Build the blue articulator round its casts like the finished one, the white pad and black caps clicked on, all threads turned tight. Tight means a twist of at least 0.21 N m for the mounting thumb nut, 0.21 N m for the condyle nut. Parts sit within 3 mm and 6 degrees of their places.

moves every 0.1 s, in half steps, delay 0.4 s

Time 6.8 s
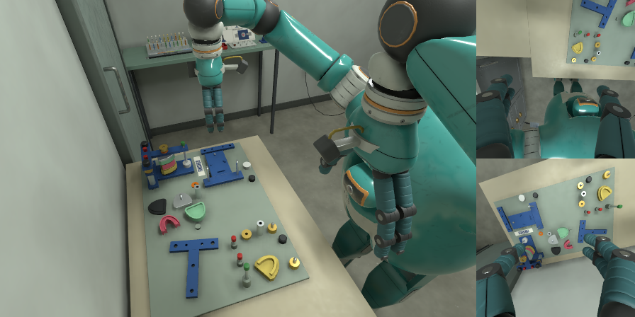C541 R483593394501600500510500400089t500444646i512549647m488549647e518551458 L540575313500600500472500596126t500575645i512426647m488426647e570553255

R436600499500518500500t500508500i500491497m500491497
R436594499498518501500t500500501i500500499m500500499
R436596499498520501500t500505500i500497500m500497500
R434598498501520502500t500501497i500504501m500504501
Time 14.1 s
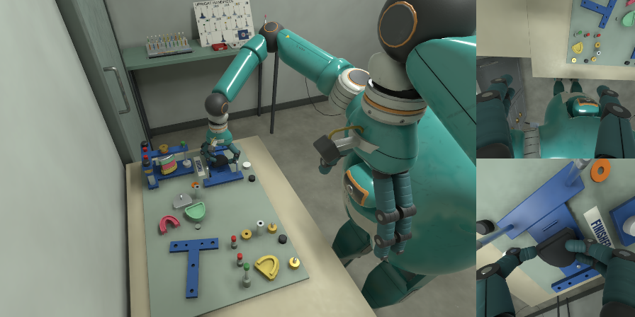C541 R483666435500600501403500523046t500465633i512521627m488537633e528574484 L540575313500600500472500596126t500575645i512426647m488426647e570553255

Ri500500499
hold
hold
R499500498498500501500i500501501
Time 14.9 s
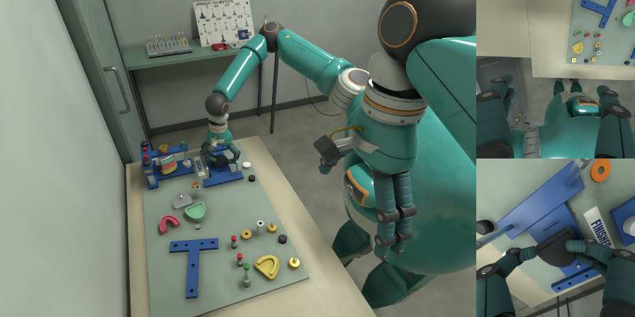C541 R483666435499600500403499523047t500465633i512521627m488537633e528574484 L540575313500600500472500596126t500575645i512426647m488426647e570553255

R499512496497496512500
R499514498
R500510500
hold
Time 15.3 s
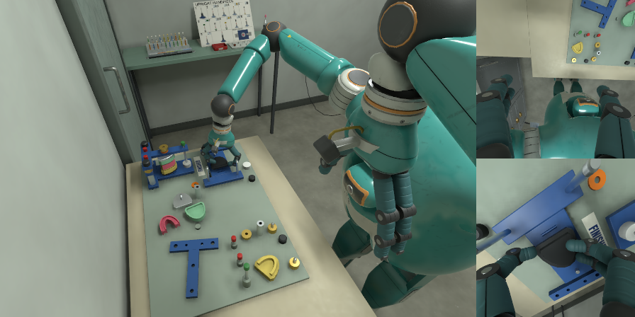C541 R483667434490599496403491520047t500465633i512522628m488537633e531574486 L540575313500600500472500596126t500575645i512426647m488426647e570553255

Ri500499499
hold
Rt500506499m500489497
R500498500t500502500i500500501m500496499
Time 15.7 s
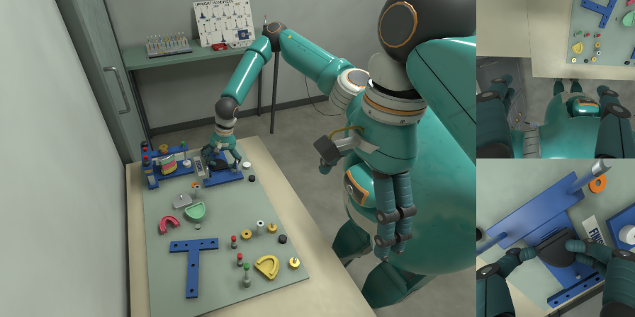C541 R482669433486599495403487519047t500465633i512521628m488537633e531575487 L540575313500600500472500596126t500575645i512426647m488426647e570553255

R500496500t500499501i500501501m500501501
Rt500498503i500503501m500502503
R500492500t500496505i500504500m500504505
R500474500t500495506i500506500m500505507
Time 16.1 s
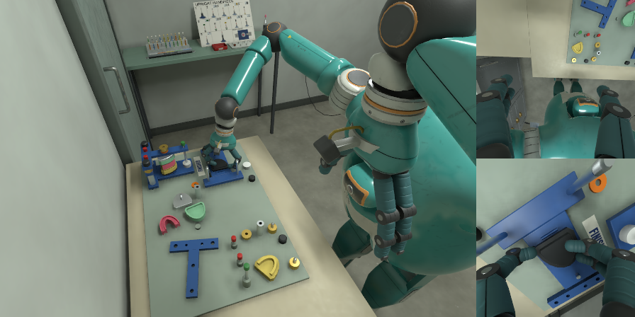C541 R483669433486599495403487519046t500465633i512520627m488537633e531575487 L540575313500600500472500596126t500575645i512426647m488426647e570553255

R500450500t500494507i500514511m500504507
R500422500t500500502i500513512m500499503
R501406502
R503412500i500506504m500497499
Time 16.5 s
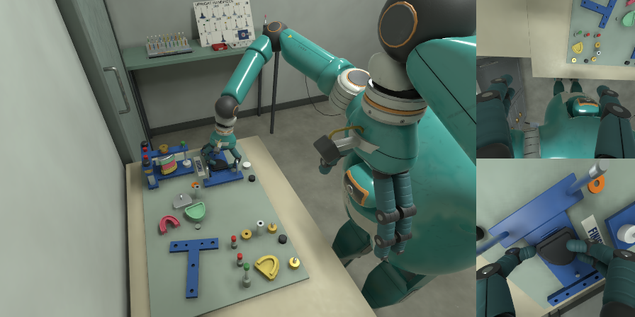C541 R483668433486599495403487519053t500462637i512523628m488540637e532574487 L540575313500600500472500596126t500575645i512426647m488426647e570553255

R502434499
R500464500t500500499m500499500
Rt500499499
hold
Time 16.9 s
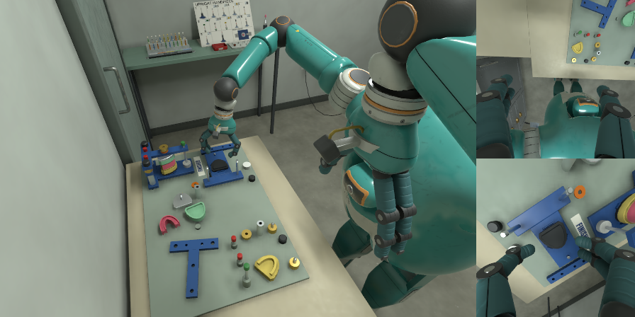C541 R482651433486599495403487519061t500460640i512537639m488541641e537571490 L540575313500600500472500596126t500575645i512426647m488426647e570553255

Rt500499500
hold
Rt500494503i500505503m500504503
Rt500483507i500515506m500515506
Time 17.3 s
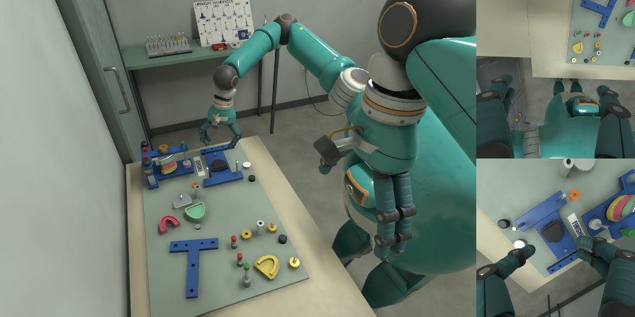C541 R483644433486599495403487519062t500460639i512539640m488540641e539570491 L540575313500600500472500596126t500575645i512426647m488426647e570553255

Rt500474507i500525507m500527506
Rt500474504i500524505m500527504
Rt500484501i500520501m500518501
Rt500490499i500511499m500509499
Rt500495499
Rt500497499
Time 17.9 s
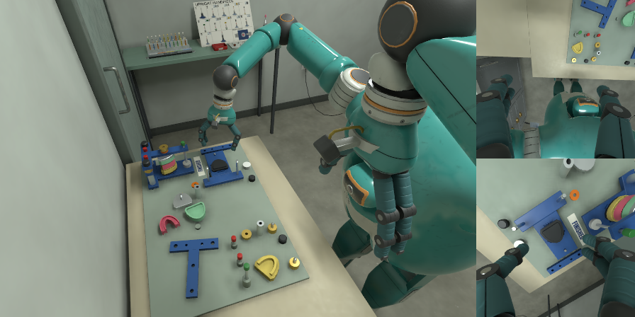C541 R482645433486599495403487519092t500444646i512553646m488554646e539570491 L540575313500600500472500596126t500575645i512426647m488426647e570553255

R500498497500498500500t500503499i500497499m500497499
R503486488500494500500t500512500i500489500m500488500
R510474473502486499500i500489500m500488500
R523482439504470499500t500510500i500489500m500489500
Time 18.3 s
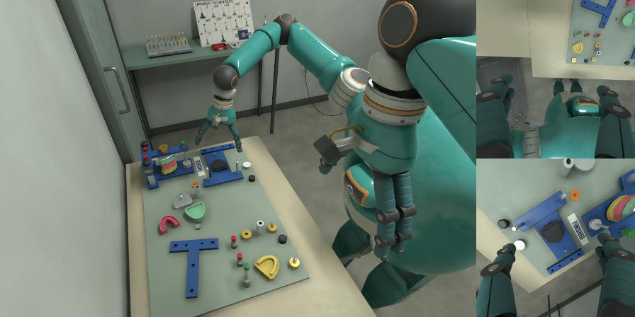C541 R483645433486599495403487519126t500426646i512573647m488573647e539570491 L540575313500600500472500596126t500575645i512426647m488426647e570553255

R534496409506456498500t500507500i500489500m500489500e451482459
R541504392509446499500t500506500i500489500m500489500
R541502389509444499500t500506500i500489500m500489500
R543506388508444497500t500506500i500490500m500490500
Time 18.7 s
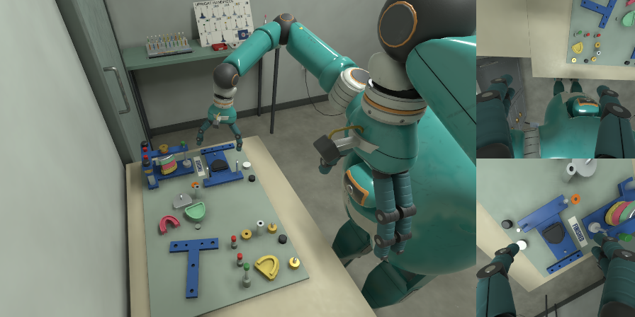C541 R483642430486599495402487514112t500435646i512564647m488564647e538570490 L540575313500600500472500596126t500575645i512426647m488426647e570553255

R542504391507444495500t500507500i500496500m500496500
R542504391505444497500t500508500i500496500m500496500
R542502391505444497500i500500499m500500499e444486402
R542502391505444497500t500500499i500496500m500496500
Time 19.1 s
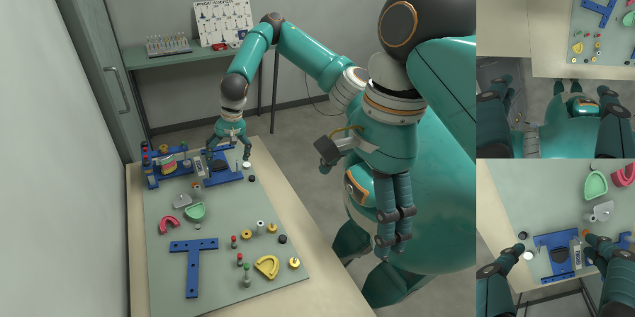C541 R492641409489599496403488477091t500443646i512552647m488551647e526566479 L540575313500600500472500596126t500575645i512426647m488426647e570552255

R542502391505444497500t500500499i500498500m500499500
R543504388502444496500t500503499
R544504390502444496500t500505500i500496500m500496500
R543504393502446496500t500503500i500500499m500499500e483506387
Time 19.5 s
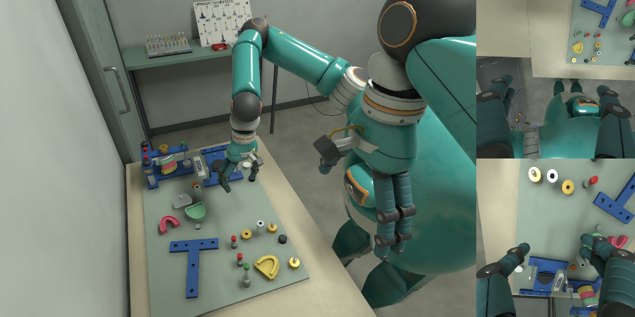C541 R501642386493600497421493439078t500451646i512546647m488546647e512565459 L540575313500600500472500596126t500575645i512426647m488426647e570553255

R543506393502446496500t500503500i500497500m500497500e492508385
R539518400502450496500t500501500i500502500m500502500e496520395
R534538417502458496500t500500501e499530410
R520562449500474497500t500499500
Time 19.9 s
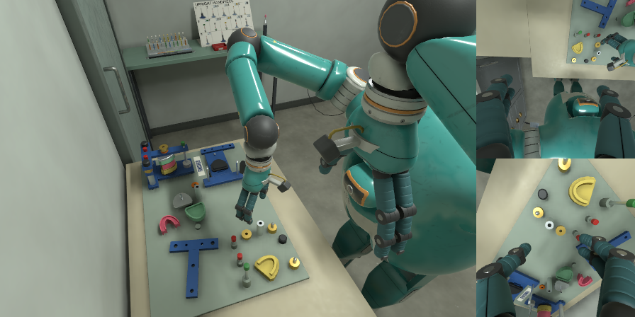C541 R510643363496600499453497412073t500453645i512544647m488544647e503565435 L540575313500600500472500596126t500575645i512426647m488426647e570553255

R505572479499490498500
R500572497497498500500
R500560500
R500534500
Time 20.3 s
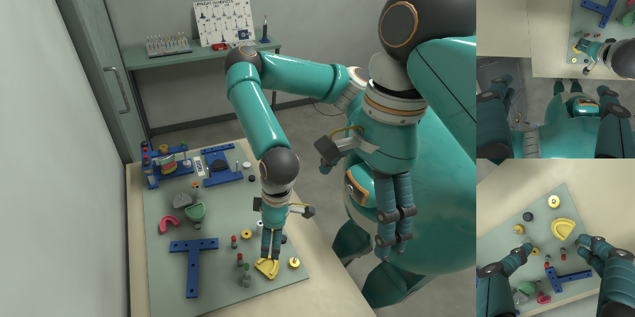C541 R518647342499600500488500401071t500455646i512543647m488543647e502569412 L540575313500600500472500596126t500575645i512426647m488426647e570553255

hold
hold
hold
hold
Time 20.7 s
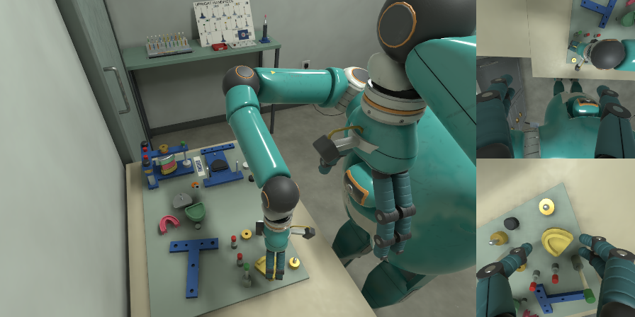C541 R519662339500600500493500400073t500454645i512544647m488544647e501578407 L540575313500600500472500596126t500575645i512426647m488426647e570552255

R496514501500496500500
R490528500503494500500
R493536500
R497534500500498500500
R500522500
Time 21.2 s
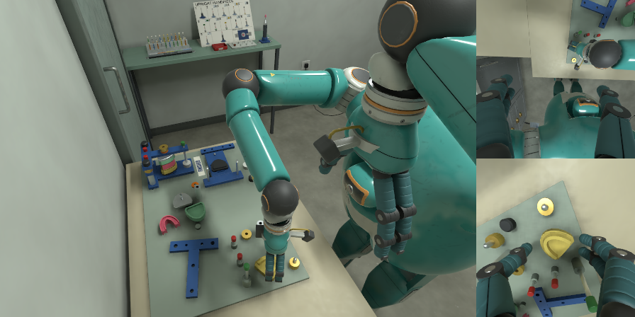C541 R519663339500600499492499400073t500454645i512544647m488544647e501579407 L540575313500600500472500596126t500575645i512426647m488426647e571552255

hold
hold
hold
Rt500505500i500495500m500495500
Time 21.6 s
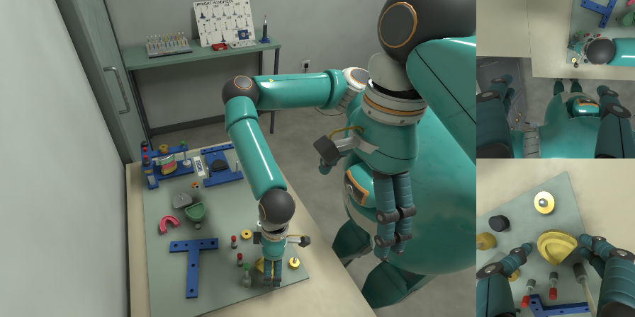C541 R518670339500600500495500400073t500454645i512544647m488544647e500584406 L540575313500600500472500596126t500575645i512426647m488426647e571552255

hold
Rt500505500i500495500m500495500
Rt500505500i500495500m500495500
Rt500505500i500495500m500495500
Rt500505500i500495500m500495500
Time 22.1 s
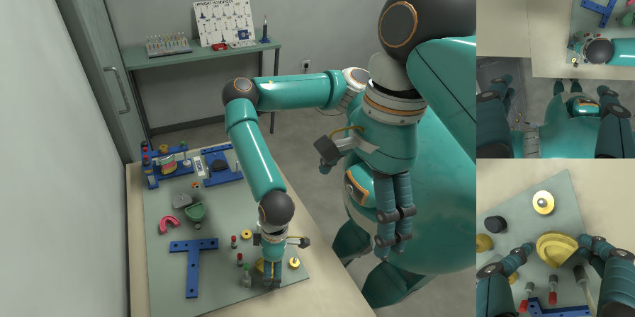C541 R518671339500600500496500400069t500456645i512542647m488542647e500584406 L540575313500600500472500596126t500575645i512426647m488426647e571552255

Rt500499500i500499500m500495500
Rt500499500m500495500
Rt500501500m500499500
Rt500510499i500494499m500496499
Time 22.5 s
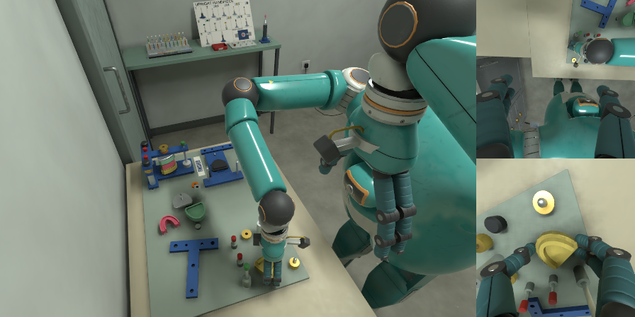C541 R518671339500600500496500400059t500461645i512538647m488537647e500584406 L540575313500600500472500596126t500575645i512426647m488426647e571552255

Rt500518497i500488498m500490498
Rt500522495i500484497m500485497
R500486500i500484497e502484499
R500460500t500521495i500482497m500484497
R497436510500496500500
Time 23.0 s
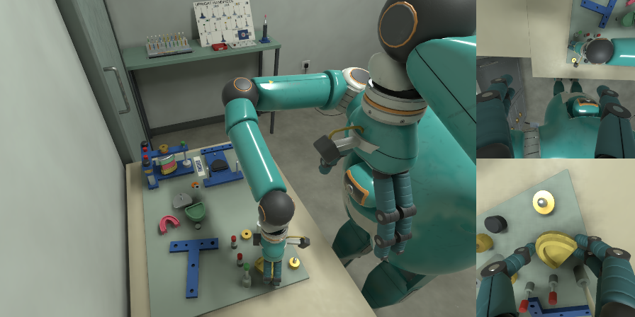C541 R518671339500600500496500400056t500462646i512537647m488534647e500584406 L540575313500600500472500596126t500575645i512426647m488426647e571552255

R490422527500492500500
R478432555500482500500
R465458589500472500500e498470597
R456478613500464500500e502480619
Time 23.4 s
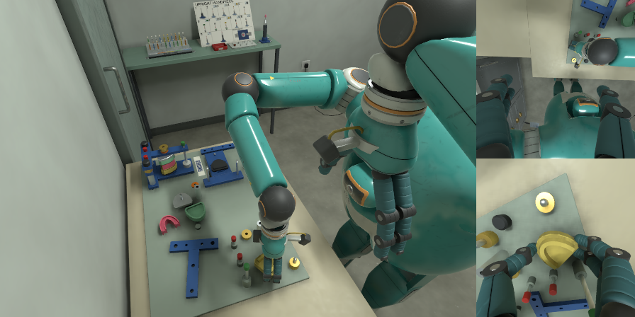C541 R517665339500600500496500400054t500464645i512537646m488534647e501581406 L540575313500600500472500596126t500575645i512426647m488426647e570553255

R453486620500462500500e511486625
R453488620503462500500
R452484618503462500500
R454488621503462500500
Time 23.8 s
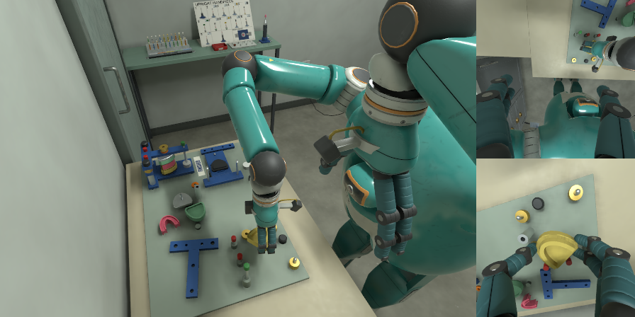C541 R512653353500600500512500401054t500464645i512537646m488534647e500573420 L540575313500600500472500596126t500575645i512426647m488426647e571553255

R455488619501462502500
R455488619500462500500e556496602
R455486619502462499500e561492592
R455486619503462500500e563496581
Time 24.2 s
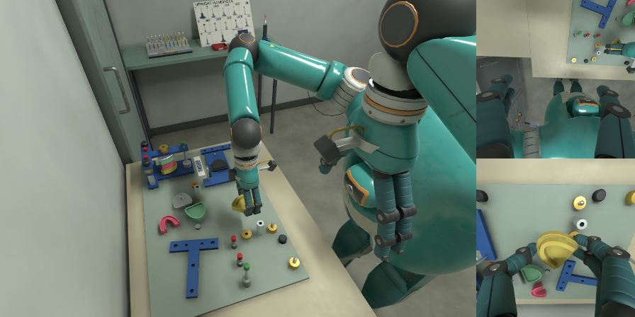C541 R502651379500600500539500408054t500464645i512537646m488534647e505571448 L540575313500600500472500596126t500575645i512426647m488426647e571552255

R455486619503460500500e560502570
R456490617502460499500e559504561
R457496615500462500500e554498548
R464520594500470500500e535506532
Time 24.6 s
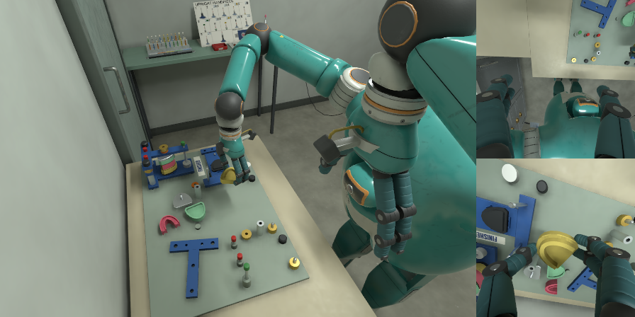C541 R493648404500600499563499422054t500464645i512537646m488534647e516571470 L540575313500600500472500596126t500575645i512426647m488426647e571552255

R478552558501480502500e512512513
R489574525
R495572506
R497548500
